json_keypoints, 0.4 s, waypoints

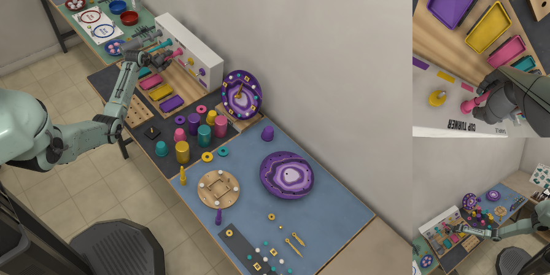R 766 451 120, 97 21 -12, -18 30 -94, 34, tips 19 29 148, 31 82 150, 8 83 150, -13 48 78. Base. Camera 132 -614 1210, 36 44 -82, 78 -62 1
{"arm": {"points": [649.9, 425.8, 134.1, 771.3, 442.6, 145.0, 761.5, 459.0, 94.4], "thumb": [19.0, 29.5, 148.2], "index": [30.7, 82.4, 150.1], "middle": [8.1, 83.0, 149.6], "ring": [-13.3, 48.5, 77.6]}, "base": [0.0, 0.0, 0.000]}

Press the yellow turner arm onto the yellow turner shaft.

{"arm": {"points": [564.2, 419.2, 132.8, 685.7, 435.9, 143.8, 675.8, 452.5, 92.8], "thumb": [19.4, 29.7, 149.1], "index": [31.0, 82.4, 149.5], "middle": [8.1, 83.0, 149.4], "ring": [-13.3, 47.9, 79.0]}}
